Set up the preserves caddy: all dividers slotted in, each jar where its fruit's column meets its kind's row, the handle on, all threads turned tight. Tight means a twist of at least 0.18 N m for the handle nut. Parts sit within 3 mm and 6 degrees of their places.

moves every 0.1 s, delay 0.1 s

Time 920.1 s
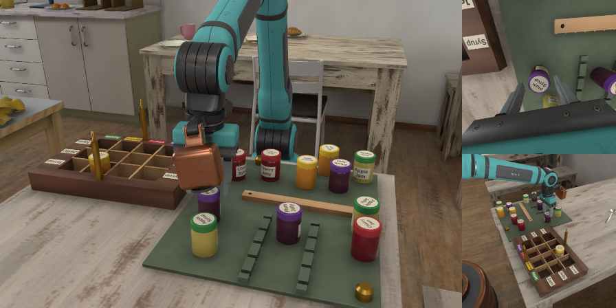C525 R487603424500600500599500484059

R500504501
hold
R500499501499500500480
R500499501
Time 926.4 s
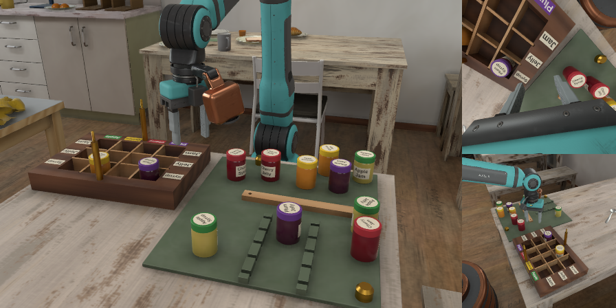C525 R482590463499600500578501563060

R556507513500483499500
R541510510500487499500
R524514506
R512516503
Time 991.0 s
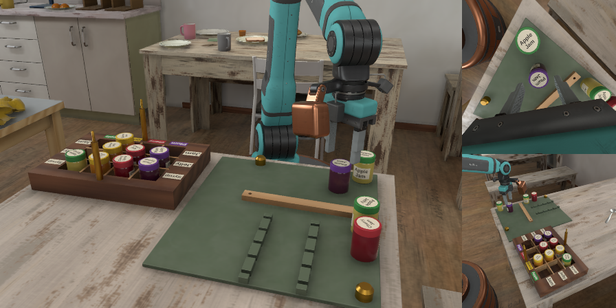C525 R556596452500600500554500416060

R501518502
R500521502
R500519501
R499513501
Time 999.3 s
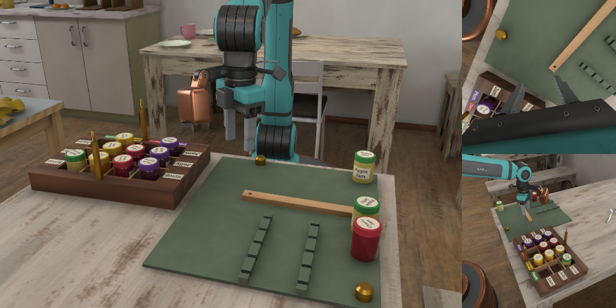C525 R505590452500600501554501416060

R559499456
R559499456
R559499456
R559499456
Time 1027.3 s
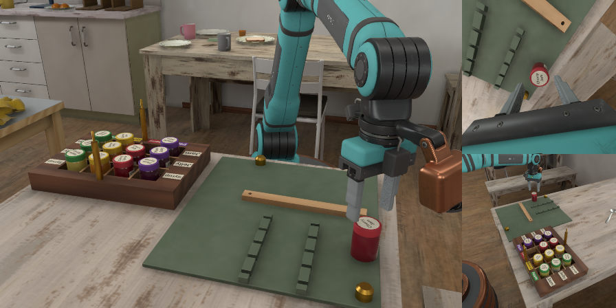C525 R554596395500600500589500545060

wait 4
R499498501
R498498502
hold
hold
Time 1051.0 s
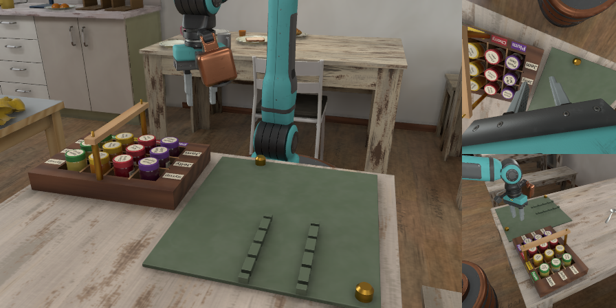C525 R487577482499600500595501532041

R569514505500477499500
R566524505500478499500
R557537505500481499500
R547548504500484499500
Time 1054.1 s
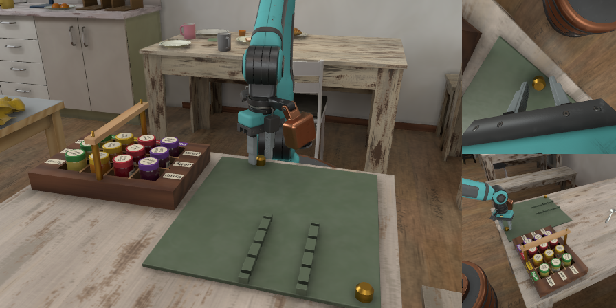C525 R516615485499600500578501562041

R500500501500500499460
R500499501500500499460
R500499500500500500469
hold
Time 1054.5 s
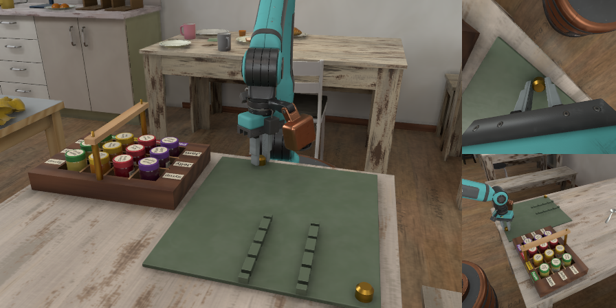C525 R516615485500600500578500562024

hold
R500499501
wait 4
R500492501
R500482501
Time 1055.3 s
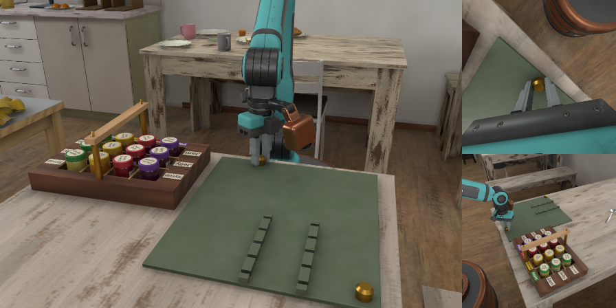C525 R516615485500600500578501562024

R498465501500499500500
R496449502500498500500
R491436503500497500500
R486429505500495500500
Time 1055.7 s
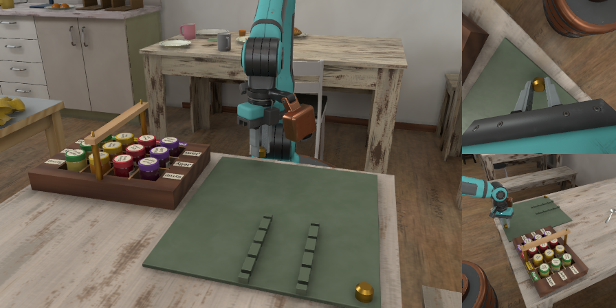C525 R515605485500600500578501563024

R477428507500493500500
R468432509501490500500
R456440512501486500500
R446451515501482500500
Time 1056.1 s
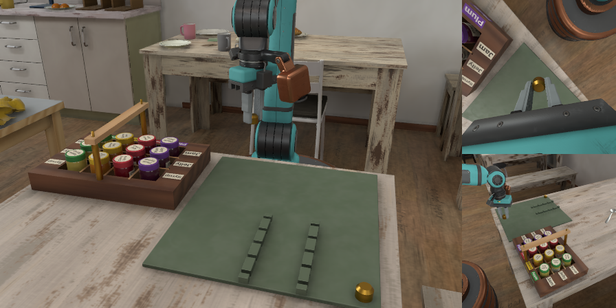C525 R508583487500600499572500569024

R437465517500479500500
R430478519500477501500
R426489519500476501500
R425496520501476501500
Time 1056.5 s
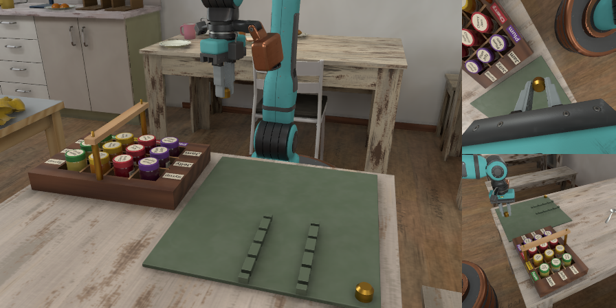C525 R489572492501600499555500583024

R424499520501476501500
R424500520500475501500
R424502520500475501500
R426503520500476501500
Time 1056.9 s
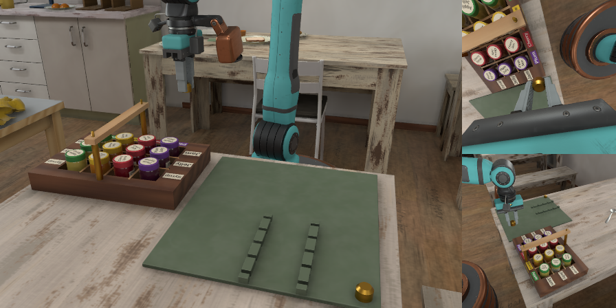C525 R466572497501600500532500595024

R434506518500479501500
R446509515501483501500
R464511510501488501500
R480513506
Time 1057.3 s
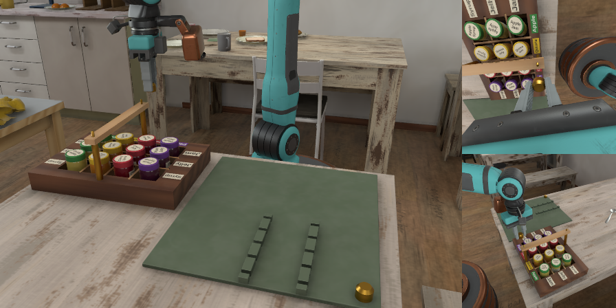C525 R446574502501600500510500600024

R492510503
hold
hold
hold
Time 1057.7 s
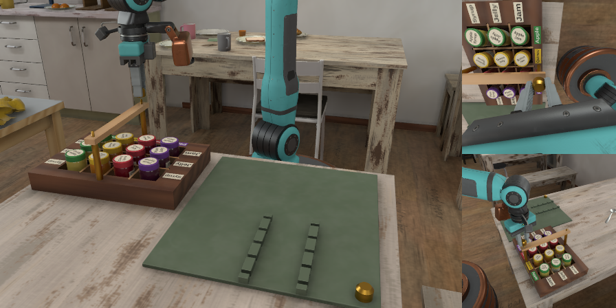C525 R442577503500600500506500600024

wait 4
R502499500
hold
hold
hold
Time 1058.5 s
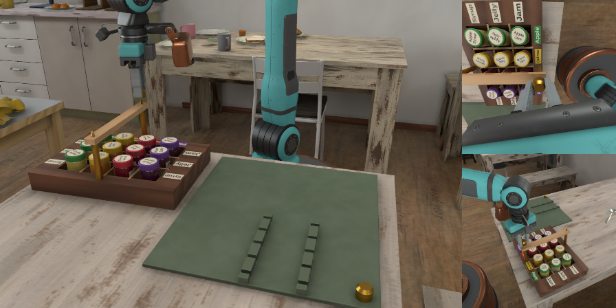C525 R443577503500600500506500600024

hold
R501500501
hold
R501501501
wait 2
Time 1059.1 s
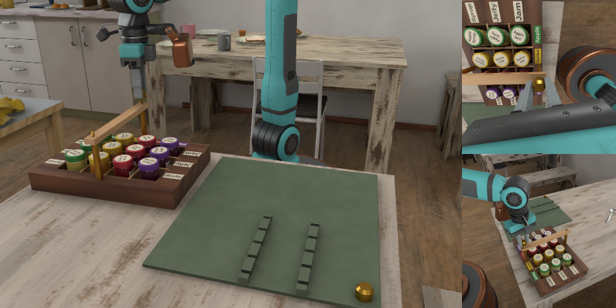C525 R443578503500600500506500600024

hold
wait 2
R501501501
R501503500
R501505500
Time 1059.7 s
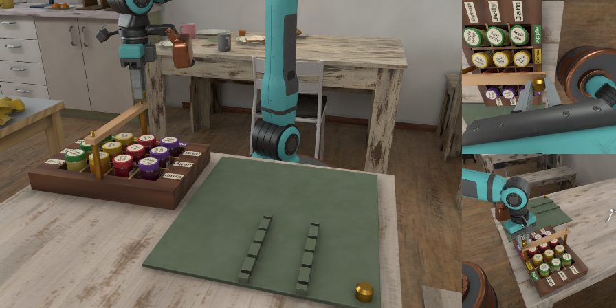C525 R443578503500600500506500600024

R501507500
R501508501
R501506501
hold
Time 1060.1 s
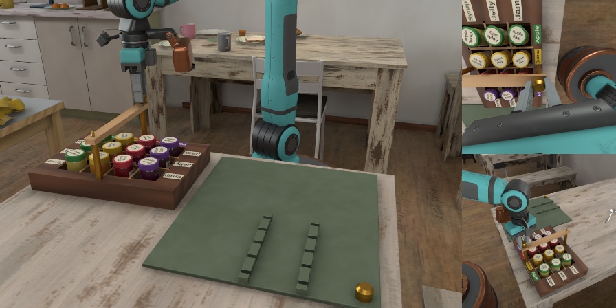C525 R443581503500600500506500600024

hold
R501500500499522500504
R501501500500544500500
R501501500500564500500
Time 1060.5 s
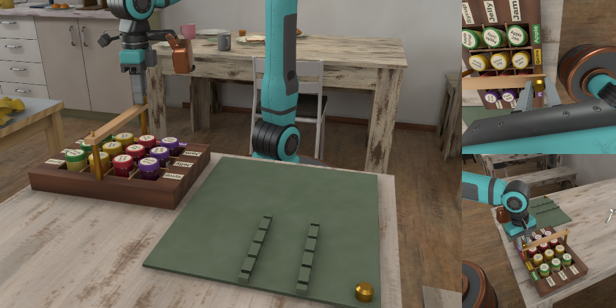C525 R443581503500600500522500598024

R501500500500571500500
R501501500500574500500
R501501500500575500500
R501501500500575500500
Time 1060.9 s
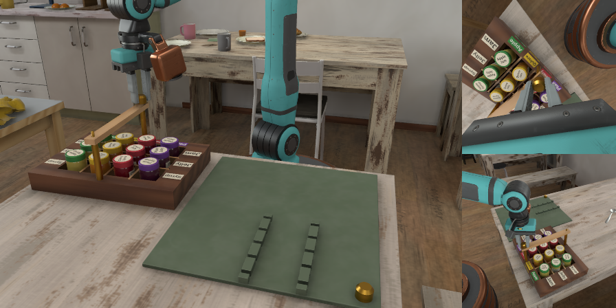C525 R443581503500600500584500555024

R501501500500575500500
R501501500500575500500
R501501500500575500500
R501501500500575500500
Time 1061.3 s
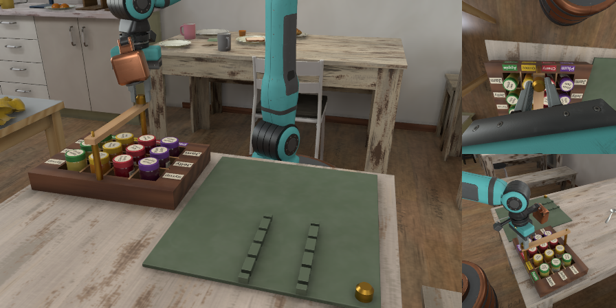C525 R443581503500600500598500478024

R501501500500575500500
R501501500500575500500
R501500500500575500500
R501500500500575500500
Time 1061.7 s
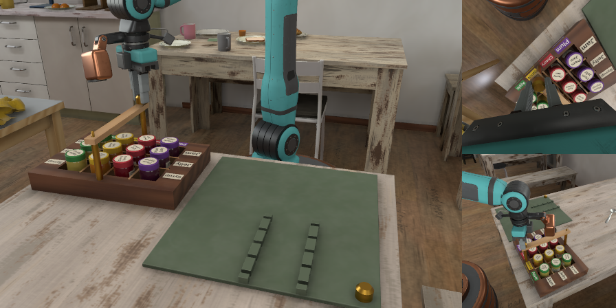C525 R443581503500600500553500415024

R501501500500576500500
R501501500500576500500
R501501500500575500500
R501501500500575500500
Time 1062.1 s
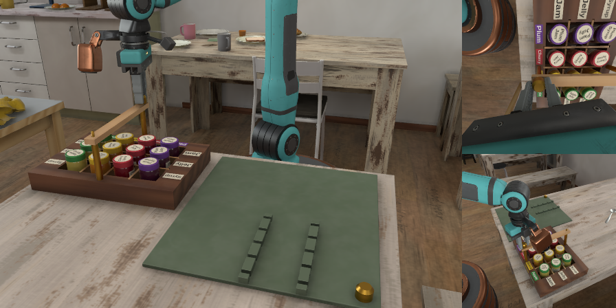C525 R443581503500600500475500403024

R501500500500575500500
R501500500500575500500
R501501501500575500500
R501501501500575500500
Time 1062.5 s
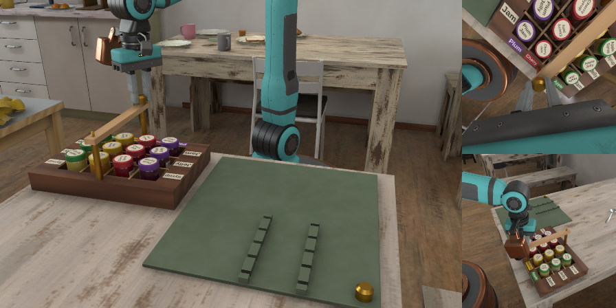C525 R443581503500600500413500450024

R501501501500575500500
R501501501500575500500
R501500500500572500500
R501500500500553500500
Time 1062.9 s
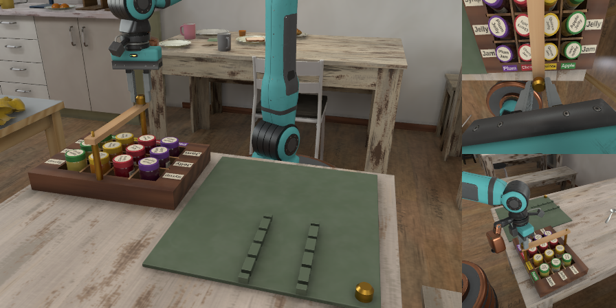C525 R443581503500600500402500518024

R501500500500532500500
hold
hold
hold
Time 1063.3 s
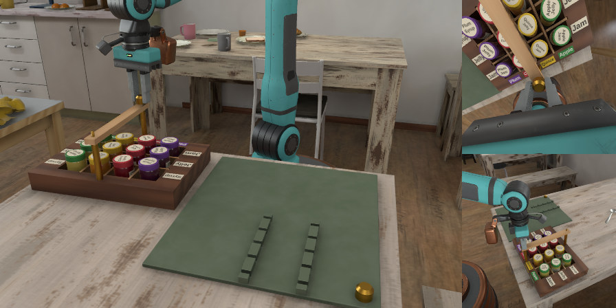C525 R443581503500600500414500552024

hold
R501501501500500500510
hold
R501500501
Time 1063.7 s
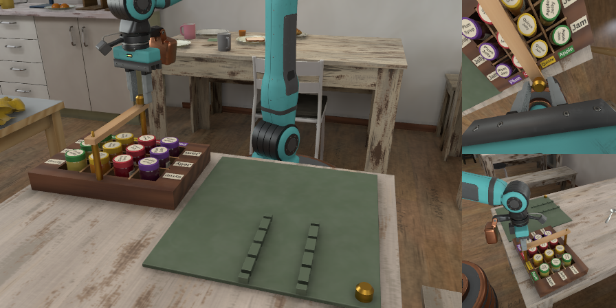C525 R443582503500600500415500552034

hold
R501498501499496500500
R501499500499477500500
R501499500500454500500
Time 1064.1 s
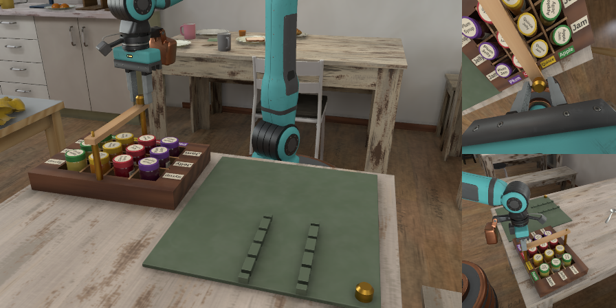C525 R443582503500600500412500548034

R501499500500436500500
R500499500500427500500
R501499501500424500500
R501499501500423501500
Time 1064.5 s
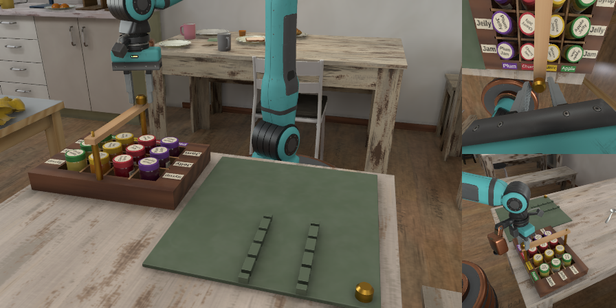C525 R443582503501600500402500478034

R501498501500423501500
R501498501500423501500
R501498501500422500500
R501499500500422500500
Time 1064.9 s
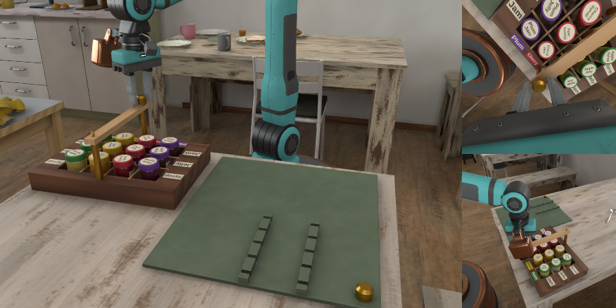C525 R443581503500600500450500413034

R501499500500422500500
R501499500499423500500
R501499501499423500500
R501499501499423500500
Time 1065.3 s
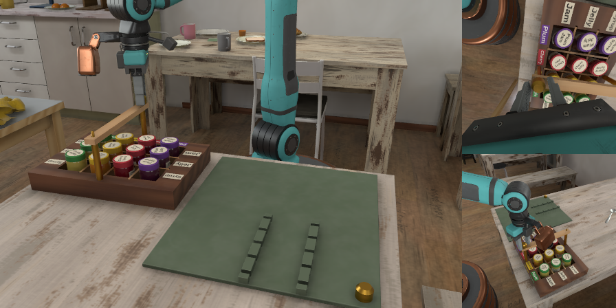C525 R443582503500600500531500405034

R500499501500423500500
R500499501500422500500
R500499501500422500500
R501499501499422500500
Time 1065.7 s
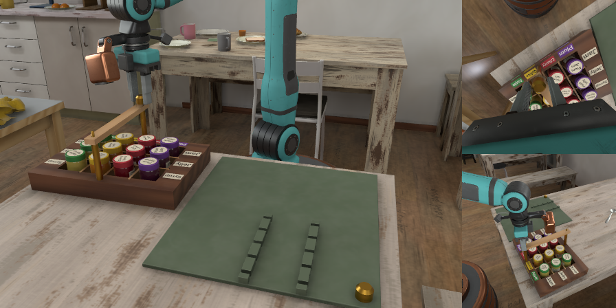C525 R443582503500600500591500459034

R501499501499423500500
R501499500500423500500
R501499500500423500500
R501499500500423500500
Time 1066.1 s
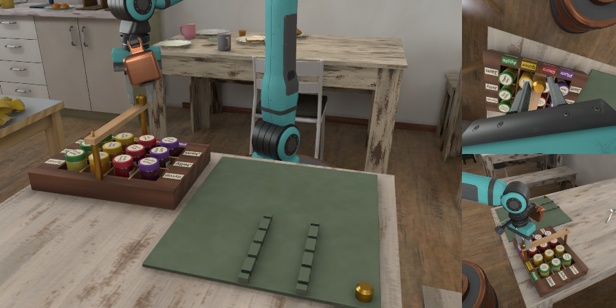C525 R443582503500600500592500540034

R501498501500422500500
R501498501500422500500
R501498501500422500500
R500499500500423500500
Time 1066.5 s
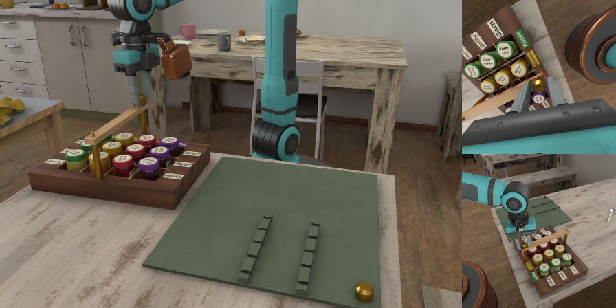C525 R443581503500600499532501595034

R500499500500423500500
R500499500500427500500
R501499501501446501500
R501499501501468501500
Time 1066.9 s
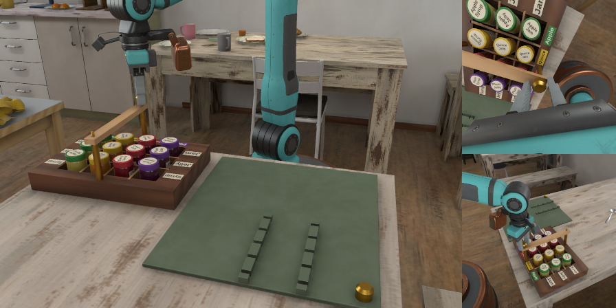C525 R443581503500600499457501590034

hold
R501499501500496500493
hold
R501499501500500500493
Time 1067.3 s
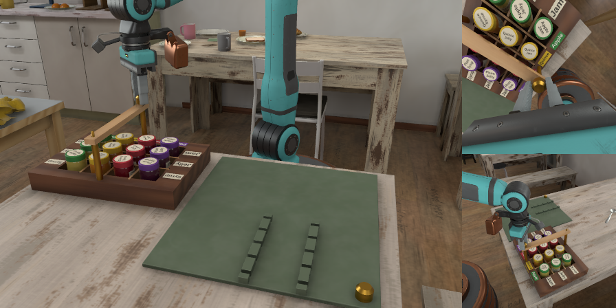C525 R443582503500600500446500584027

hold
R501499500500504500500
R501499500500523500500
R501499500500546500493
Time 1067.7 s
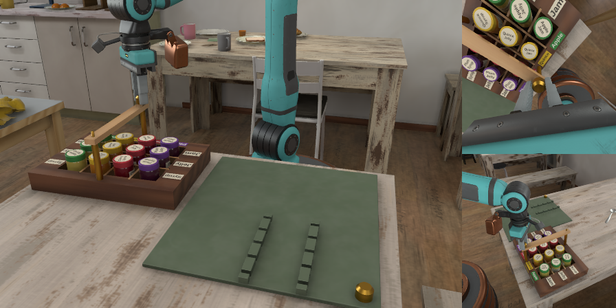C525 R443582503500600500451500587025

R501499500500564500504
R501499500500573500500
R501499500500576500500
R501499500500577500500
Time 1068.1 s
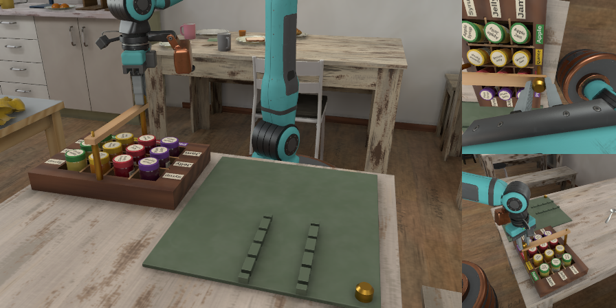C525 R443582503500600500520500598025

R501499500499577500500
R501499500499577500500
R501499500500578500500
R501499500500578500500
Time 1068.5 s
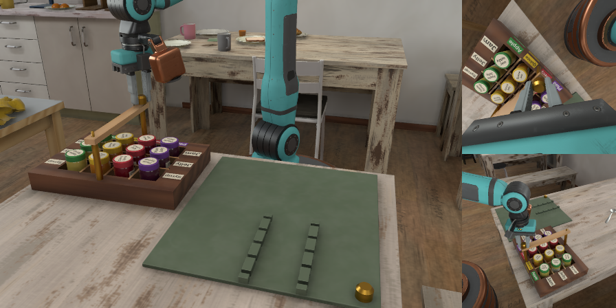C525 R443582503500600500586500551025

R501499500500578500500
R501499500500577500500
R501499500500577500500
R501499500500577500500
